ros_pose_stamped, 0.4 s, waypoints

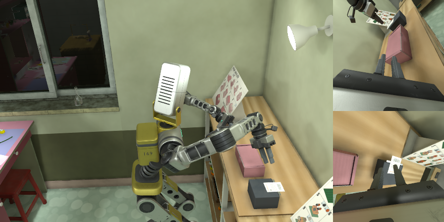R 502 -238 166, 26 -48 -84, 44 -71 54, 27. L 429 80 117, 39 -90 -20, -44 2 -90, 17. Base. Camera -16 -1353 1121, 4 86 -50, 100 -7 -4
right_pose: {position: {x: 0.5023, y: -0.2378, z: 0.1657}, orientation: {x: 0.923, y: 0.259, z: 0.065, w: 0.276}}
right_gripper: {position: 0.0275}
left_pose: {position: {x: 0.4286, y: 0.0796, z: 0.1171}, orientation: {x: -0.307, y: 0.713, z: -0.631, w: 0.001}}
left_gripper: {position: 0.0174}
base: {forward: 0.0000, left: 0.0000, turn_left: 0.000}

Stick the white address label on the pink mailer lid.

right_pose: {position: {x: 0.5221, y: -0.2467, z: 0.1470}, orientation: {x: 0.927, y: 0.068, z: 0.084, w: 0.360}}
right_gripper: {position: 0.0235}
left_pose: {position: {x: 0.4285, y: 0.0797, z: 0.1175}, orientation: {x: -0.306, y: 0.713, z: -0.631, w: 0.001}}
base: {forward: 0.0001, left: 0.0000, turn_left: 0.000}
